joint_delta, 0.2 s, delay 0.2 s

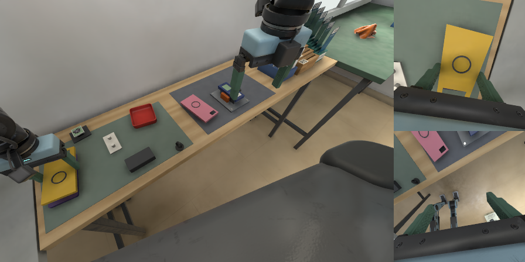R joints 2 134 40 118 125 -75 49, 423 -264 227, 0 0 -100, 0 -100 0, 110. L joints 131 52 -111 108 -89 80 62, 490 284 42, -1 7 -100, -12 99 7, 76. Torso joints 362. Base. Camera 198 -26 452, 56 -21 -80, -36 -93 0

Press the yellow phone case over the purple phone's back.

R500500500500500500500500 L489497476497478483503490 B500500500
